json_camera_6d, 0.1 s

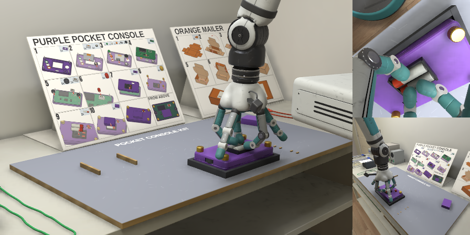R 145 65 1249, -3 97 26, -69 -21 69, 14, tips 0 -17 133, 113 -37 129, 10 10 129, -10 11 129, -109 -35 133. Base. Camera 424, 2 -97 -25
{"arm": {"position": [0.145, 0.065, 1.249], "rotation": [-0.722, 0.158, -0.674, -0.691, -0.209, 0.692], "gripper": 0.014, "thumb": [0.000, -0.017, 0.133], "index": [0.113, -0.037, 0.129], "middle": [0.010, 0.010, 0.129], "ring": [-0.010, 0.011, 0.129], "little": [-0.109, -0.035, 0.133]}, "base": [0.000, 0.000, 0.000]}

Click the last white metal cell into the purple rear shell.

{"arm": {"position": [0.146, 0.063, 1.247], "rotation": [-0.722, 0.159, -0.674, -0.692, -0.194, 0.695], "gripper": 0.024, "thumb": [0.000, -0.017, 0.133], "index": [0.113, -0.037, 0.129], "middle": [0.011, 0.019, 0.137], "ring": [-0.010, 0.019, 0.138], "little": [-0.113, -0.036, 0.129]}, "base": [0.000, 0.000, 0.000]}
